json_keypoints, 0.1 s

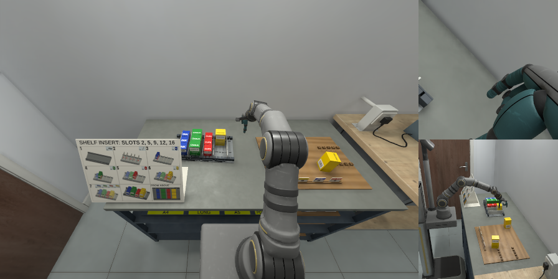R 646 -36 143, 0 1 -100, 100 -1 0, 43, tips 13 1 105, 13 77 105, 6 36 62. Base. Head 0 46. Camera 21 159 682, 70 0 -72, 0 -100 0
{"arm": {"points": [646.3, -36.5, 263.2, 614.3, -35.2, 143.3, 677.8, -36.0, 143.2], "thumb": [12.6, 0.6, 104.6], "index": [12.8, 77.3, 105.3], "middle": [5.6, 36.2, 61.8]}, "base": [0.0, 0.0, 0.000], "head": [0.000, 0.801]}

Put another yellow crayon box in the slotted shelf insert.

{"arm": {"points": [646.2, -112.7, 262.3, 614.3, -112.1, 142.4, 677.7, -111.8, 142.2], "thumb": [12.6, 0.8, 104.7], "index": [12.9, 77.5, 105.3], "middle": [5.6, 36.1, 61.1]}, "base": [-0.1, 0.0, 0.000]}
